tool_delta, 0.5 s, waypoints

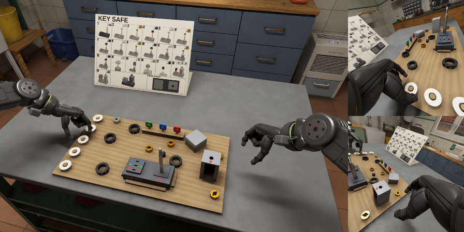R 195 496 391, -40 91 -8, -19 0 98, 32, tips 13 7 105, 13 68 105, 5 36 62, -8 34 55, -18 33 50. L -315 584 538, 20 92 -33, -86 0 -52, 32, tips 13 -7 105, 13 -68 105, 6 -37 62, -8 -34 56, -18 -33 51. Base. Camera 638, 0 69 73, 100 1 0

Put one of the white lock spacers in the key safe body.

R500500500500500500497t500502500i500501500m501500500r500500501l500500500 L497500506500499500498t500497500i500499500m500500500r499500500l500500499 B500500500
